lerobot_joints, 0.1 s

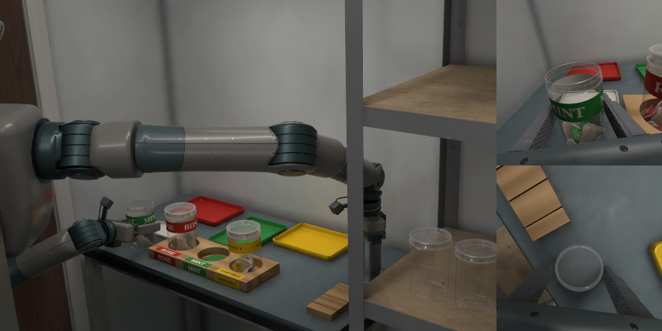R joints 61 92 -91 70 103 -62 -135, 345 -829 29, 0 0 -100, 94 34 0, 87. L joints 18 -2 -66 103 -41 -62 -125, 562 -199 71, 90 -34 -27, -35 -94 0, 79. Torso joints 776. Base. Camera -1295 -773 871, 94 13 -32, 12 -99 -6
{"right_j1.pos": 60.8, "right_j2.pos": 91.9, "right_j3.pos": -91.3, "right_j4.pos": 69.5, "right_j5.pos": 102.5, "right_j6.pos": -62.0, "right_j7.pos": -135.3, "right_grip.pos": 68, "left_j1.pos": 18.0, "left_j2.pos": -2.0, "left_j3.pos": -66.0, "left_j4.pos": 102.9, "left_j5.pos": -40.8, "left_j6.pos": -62.1, "left_j7.pos": -125.3, "left_grip.pos": 61, "t1.pos": 776.1, "forward.pos": 0.0, "left.pos": 0.0, "turn_left.pos": 0.0}

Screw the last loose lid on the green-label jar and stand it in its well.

{"right_j1.pos": 61.1, "right_j2.pos": 92.3, "right_j3.pos": -90.8, "right_j4.pos": 69.9, "right_j5.pos": 102.2, "right_j6.pos": -62.7, "right_j7.pos": -135.1, "right_grip.pos": 51, "left_j1.pos": 18.1, "left_j2.pos": -2.0, "left_j3.pos": -66.0, "left_j4.pos": 102.8, "left_j5.pos": -40.8, "left_j6.pos": -62.1, "left_j7.pos": -125.4, "left_grip.pos": 51, "t1.pos": 776.0, "forward.pos": 0.1, "left.pos": 0.0, "turn_left.pos": 0.0}
